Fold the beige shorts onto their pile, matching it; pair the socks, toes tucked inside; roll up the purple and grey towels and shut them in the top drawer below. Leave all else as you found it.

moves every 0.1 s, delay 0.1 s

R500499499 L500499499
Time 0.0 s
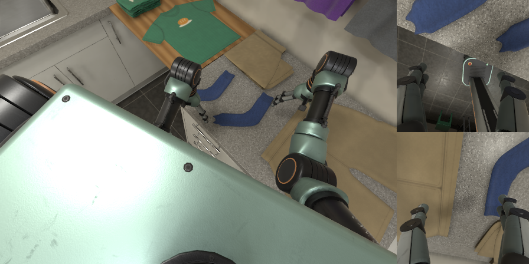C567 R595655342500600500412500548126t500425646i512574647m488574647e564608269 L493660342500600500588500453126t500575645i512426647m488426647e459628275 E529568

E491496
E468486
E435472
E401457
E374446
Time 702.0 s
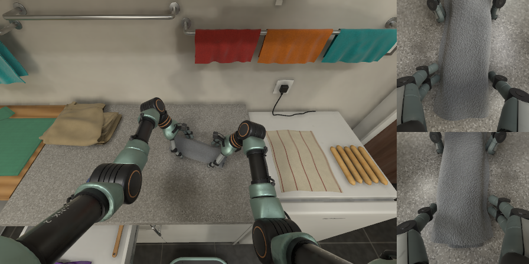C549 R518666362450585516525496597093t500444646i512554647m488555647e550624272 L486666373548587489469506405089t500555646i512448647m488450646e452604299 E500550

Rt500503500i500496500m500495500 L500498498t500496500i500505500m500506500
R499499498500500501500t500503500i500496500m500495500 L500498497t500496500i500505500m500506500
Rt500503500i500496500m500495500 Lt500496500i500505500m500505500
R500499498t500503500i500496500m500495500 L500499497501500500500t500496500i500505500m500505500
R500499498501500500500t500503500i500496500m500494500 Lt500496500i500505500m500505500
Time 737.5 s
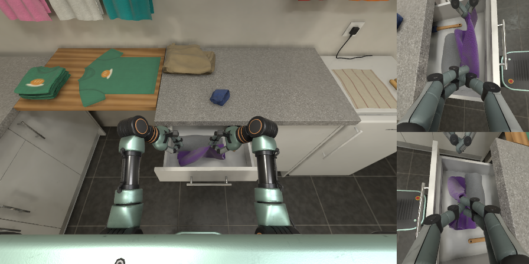C555 R518657347441578521498473596000t500496646i512503647m488506647e552628257 L482657347550583525500528404000t500496640i512504643m488505643e455628255 E500556

R500473500504500502500 L500474499504501498500
R500474499503500502500 L499474499503500498500i500489505m500488505
R500474499503499502500 L500473499503500498500t500511504m500488505
R500474499503499502500 L500474499503501499500
R500474500503500502500 L500474500503501499500
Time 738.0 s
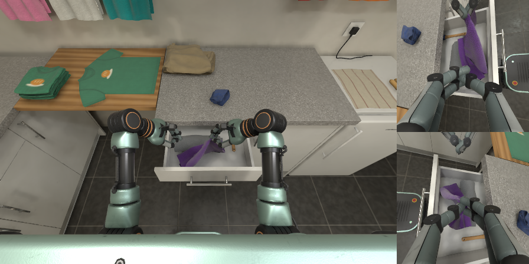C555 R518644348438574525498467594000t500496646i512503646m488506647e552628258 L482644347553580529500534406000t500497639i512505642m488506642e455628257 E500556

R500478500503500501500 L500477500503500499500
R500483499 L500483499502500499500t500510503
R500490499501499501500 L500490499
R500495499 L500495499
R500498499501500500500
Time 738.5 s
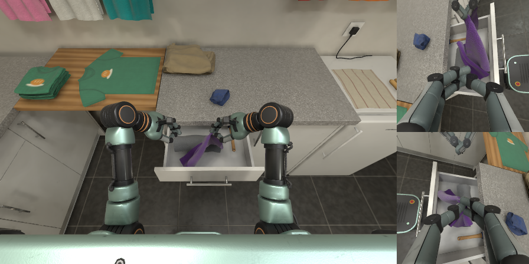C555 R518636348437573527498464593000t500496646i512503646m488506647e553627260 L482636347554578531501537407000t500498639i512506642m488506642e455627259 E500556

R500499499 Lt500510503i500488506m500488506
hold
Lt500510503
Lt500510503
hold
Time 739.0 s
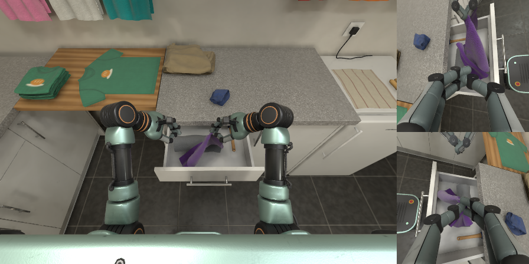C555 R518636348437573528498463593000t500496646i512503646m488506647e552627260 L482636347554578531500537407000t500499638i512507641m488508641e455627259 E500556

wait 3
Lt500510503
hold
Lt500509503
R500495499501500500500 L499498499501500500500t500512503i500483507m500483507
R500489499502500501500 L497498500t500521504i500474508m500475508
R500481499504500501500 L495497500501500500500t500531504i500465508m500463508
R500475500506499501500 L493496500501500500500t500533505i500466508m500464508
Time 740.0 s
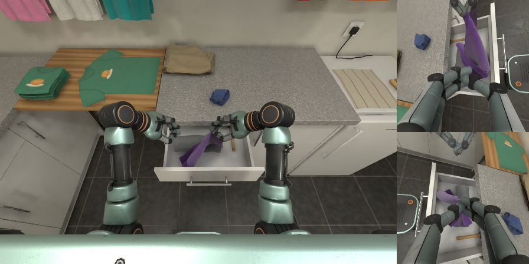C555 R518632348437572530499461592000t500496646i512503646m488506647e552627260 L481636348554578532500538407000t500504636i512504640m488507639e453627259 E500556

R500471500506499501500 L492494500502500500500i500470508m500466509
R501470500506500501500 L491494501t500512502i500485501m500484501
R501471501507500501500 L492495501501499501500t500502502i500493500m500493500
R501471501507499501500 L493495501501499501500t500499502
R501471501507499501500 L493495500502500500500t500497501i500499499m500500499
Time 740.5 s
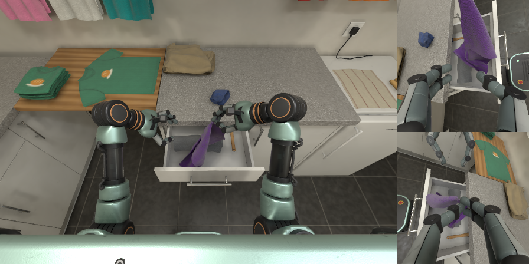C555 R518616349435566538498449586000t500496646i512503646m488506647e552626264 L476633349553578534501540408045t500533644i512471648m488471648e448628260 E500556

R501471502506500501500 L493495500502500500500i500501500
R500471502506500501500 L493495500t500498501i500501500
R500471502507500501500 L493494501501500500500t500498501i500501500m500501500
R501471502507500500500 L493494501502500500500
R501472502506500500500 L494494501502500500500
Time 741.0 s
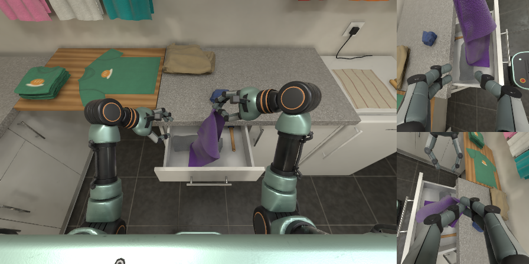C555 R519603351435561544499441580000t500496646i512503646m488506647e552624270 L473631349553577536501542409041t500530645i512472647m488472647e442628260 E500556

R501471503506500500500 L494494501502500500500t500499500i500501499
R502471503506500501500 L495494501502500500500
R502471503506500501500 L495494501
R502472503506500501500 L495493501502500500500t500499501m500501500
R502471504507499501500 L495493502
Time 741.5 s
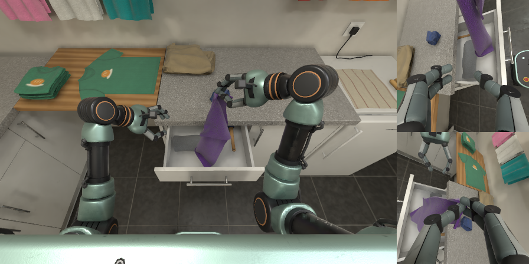C555 R519588353434556550500433574000t500496646i512503646m488506647e553621279 L470628351553576539501545411039t500529645i512473647m488472647e437627261 E500556

R501472505507499501500 L494494502502500500500
R501472505506499501500t500530479 L495494501502500500500
R502472506506500501500 L495494501502500500500
R503472507507500500500 L496494502502500500500
R503473507507500500500 L496494502
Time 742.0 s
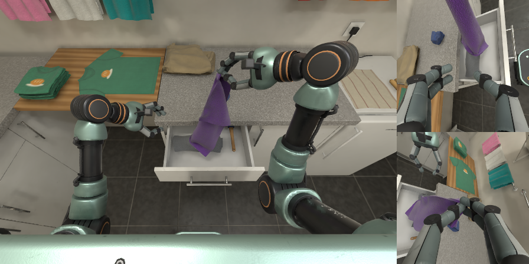C555 R520574357433549556500425566000t500496646i512502646m488506647e557616288 L467625352553574541501548412038t500528646i512473646m488473647e432626262 E500556

R503473509506501499500 L496494501502500500500
R503474511506502499500 L496494501
R503474513506502499500 L496494501
R503475513505502499500 L496495501501500500500
R504476515505502499500 L497495501502500500500
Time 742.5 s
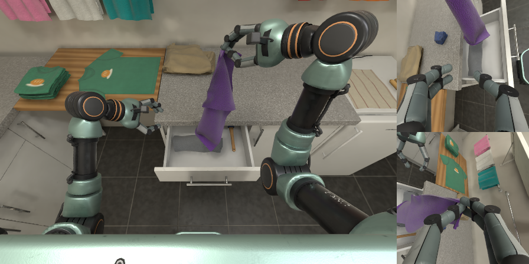C555 R522559364436544563500418557000t500496646i512502646m488506647e558608298 L465623353553573543501550413038t500528646i512473647m488473647e428625263 E500556

R504478516506502499500 L497495501
R505479517506503498500 L497494501502500500500
R505480518506503498500 L497495502
R505482520506503499500 L498495502
R505484522506503499500 L498495502501500500500
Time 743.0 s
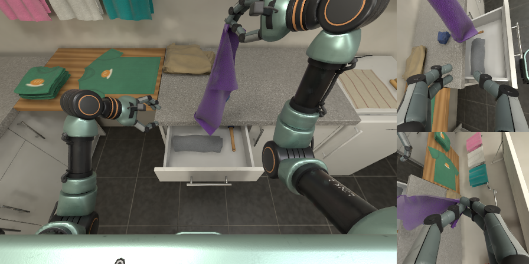C555 R524550374439540569500413550000t500496646i512502646m488506647e558601305 L463621355553572544501552415038t500528646i512473646m488473647e426624264 E500556

R506486522506503498500 L498495502502500500500
R505487523505504498500 L498494502502500500500
R505490523505504498500 L498494501502500500500
R505490524505504499500 L498494502502500500500
R505492525505504499500 L499495502502500500500
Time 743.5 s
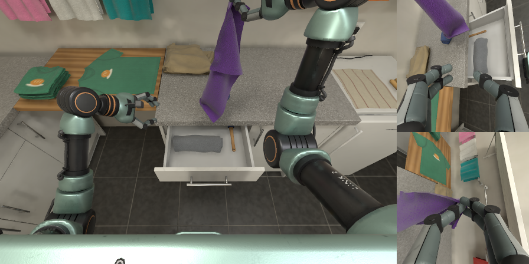C555 R527544387445535576500409542000t500496645i512502646m488505647e558595309 L462618356553571547501555416038t500528646i512473646m488473647e424624265 E500556

R505492526505504498500 L500495502502500500500
R505494525504504498500 L500496502
R505495525504504499500 L499496502502500500500
R505497522504504499500 L499496501
R504498516504503499500 L500497500
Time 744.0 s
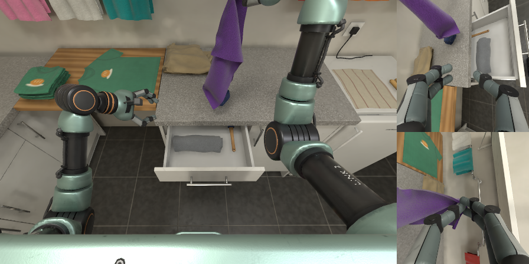C555 R529542401451531581500407536000t500496645i512502646m488505647e558591311 L462617358553570549501557418038t500528646i512473646m488473647e423623266 E500556

R502497508
R501498502
L500499499
hold
hold
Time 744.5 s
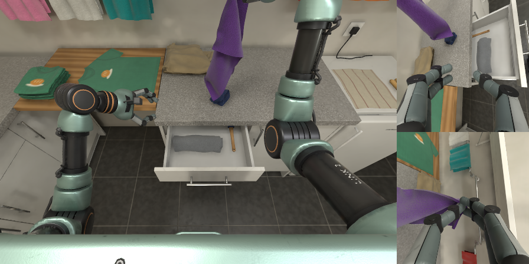C555 R529541404452530583500406534000t500496645i512502646m488505647e557590312 L462616358553570549501557418038t500528646i512473646m488473647e423623266 E500556

hold
hold
hold
hold
hold
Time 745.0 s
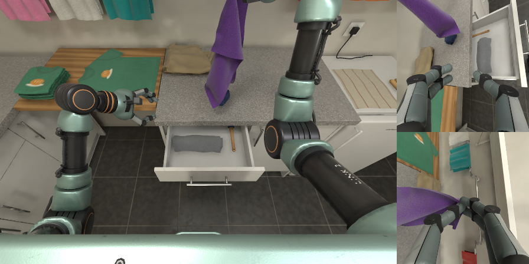C555 R529542404452530583500406534000t500496645i512502646m488505647e557591312 L462616358553570549501557418038t500528646i512473646m488473647e423623266 E500556

hold
hold
hold
hold
hold
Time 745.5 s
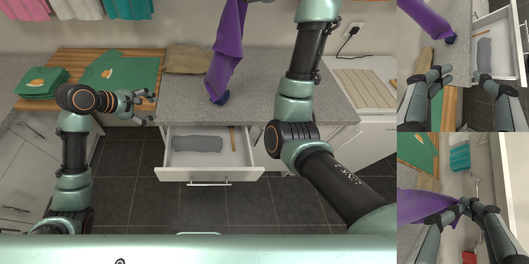C555 R529542404452530583500406534000t500496645i512502646m488505647e558591312 L462616358553570549501557418038t500528646i512473646m488473647e423623266 E500556

hold
hold
hold
hold
hold
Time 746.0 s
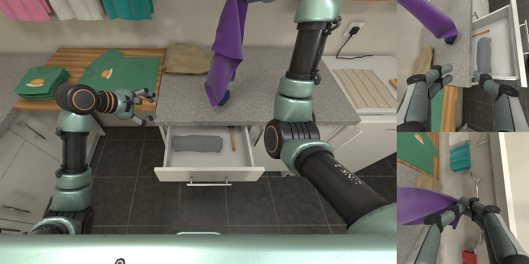C555 R529542404452530583500406534000t500496645i512502646m488505647e558591312 L462616358553570549501557418038t500528646i512473646m488473647e423623266 E500556

hold
hold
hold
hold
hold
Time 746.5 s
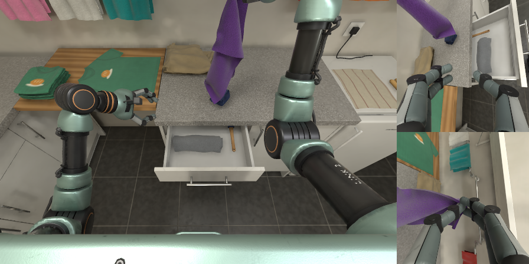C555 R529542404452530583500406534000t500496645i512502646m488505647e558590312 L462616358553570549501557418038t500528646i512473646m488473647e423623266 E500556

hold
hold
hold
hold
hold
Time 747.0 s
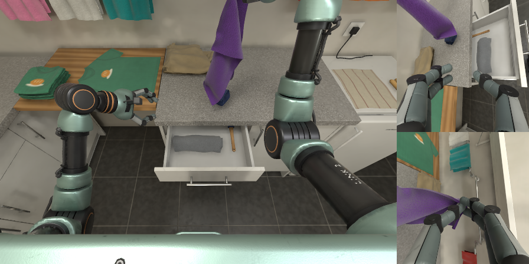C555 R529542404452530583500406534000t500496645i512502646m488505647e558590312 L462616358553570549501557418038t500528646i512473646m488473647e423623266 E500556

hold
hold
hold
hold
hold
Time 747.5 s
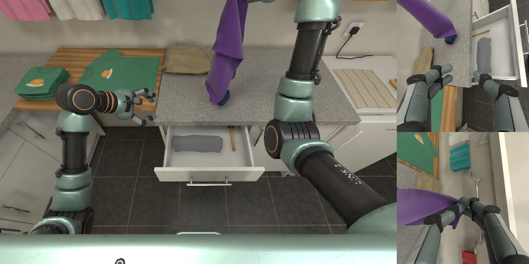C555 R529542404452530583500406534000t500496645i512502646m488505647e558591312 L462616358553570549501557418038t500528646i512473646m488473647e423623266 E500556

hold
hold
hold
hold
hold
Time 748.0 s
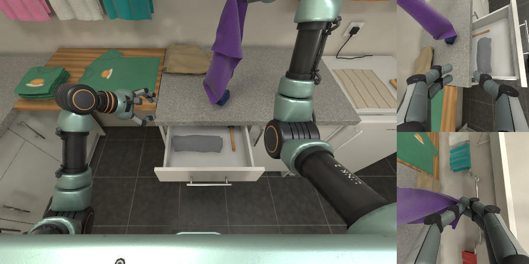C555 R529542404452530583500406534000t500496645i512502646m488505647e558591312 L462616358553570549501557418038t500528646i512473646m488473647e423623266 E500556

hold
hold
hold
hold
hold
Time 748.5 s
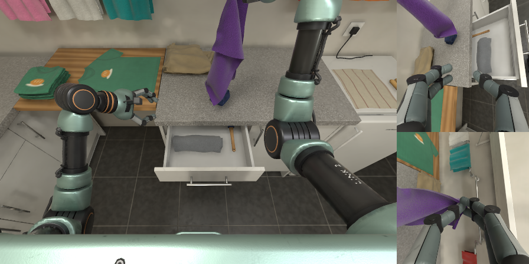C555 R529542404452530583500406534000t500496645i512502646m488505647e558590312 L462616358553570549501557418038t500528646i512473646m488473647e423623266 E500556

hold
hold
hold
hold
hold
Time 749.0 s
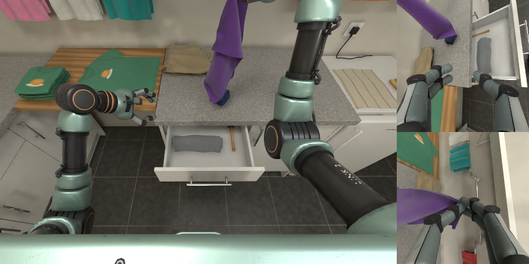C555 R529542404452530583500406534000t500496645i512502646m488505647e558591312 L462616358553570549501557418038t500528646i512473646m488473647e423623266 E500556

hold
hold
hold
hold
hold
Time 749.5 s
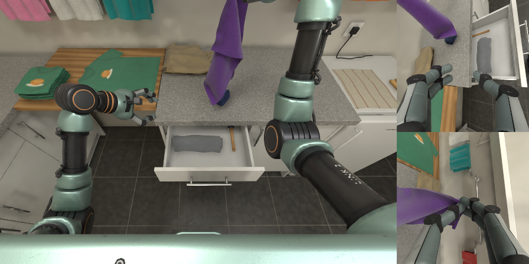C555 R529542404452530583500406534000t500496645i512502646m488505647e558590312 L462616358553570549501557418038t500528646i512473646m488473647e423623266 E500556

hold
hold
hold
hold
hold
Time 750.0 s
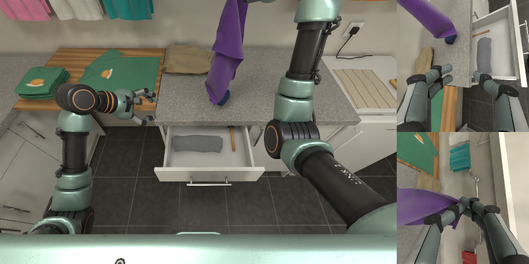C555 R529542404452530583500406534000t500496645i512502646m488505647e558591312 L462616358553570549501557418038t500528646i512473646m488473647e423623266 E500556

hold
hold
hold
hold
hold
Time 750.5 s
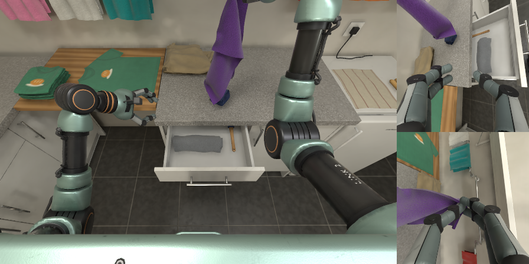C555 R529542404452530583500406534000t500496645i512502646m488505647e558590312 L462616358553570549501557418038t500528646i512473646m488473647e423623266 E500556

hold
hold
hold
hold
hold
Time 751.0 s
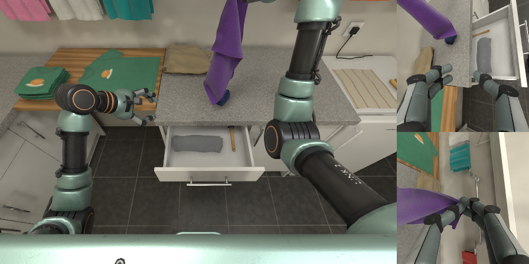C555 R529542404452530583500406534000t500496645i512502646m488505647e558591312 L462616358553570549501557418038t500528646i512473646m488473647e423623266 E500556

hold
hold
hold
hold
hold
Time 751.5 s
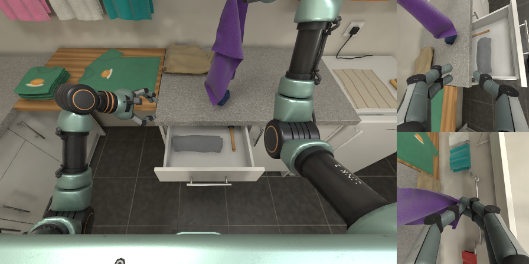C555 R529542404452530583500406534000t500496645i512502646m488505647e558590312 L462616358553570549501557418038t500528646i512473646m488473647e423623266 E500556

hold
hold
hold
hold
hold
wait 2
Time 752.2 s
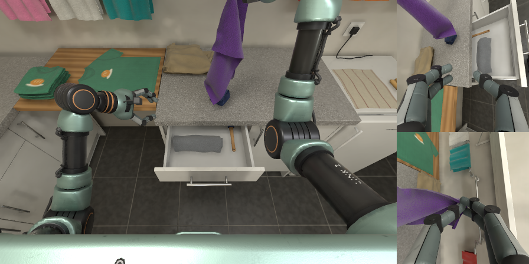C555 R529542404452530583500406534000t500496645i512502646m488505647e558591312 L462616358553570549501557418038t500528646i512473646m488473647e423623266 E500556

hold
hold
hold
L503495503499500498500
L507490507498501496500
L511485512497502493500
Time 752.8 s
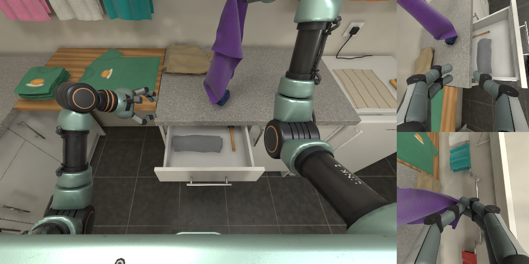C555 R529541404452530583500406534000t500496645i512502646m488505647e558590312 L464614360556568547502555417038t500528646i512473646m488473647e424622269 E500556

L513482515496502491500
L514481517495502490500
L514480517495502490500
L515480517496503490500
L514481516496502491500
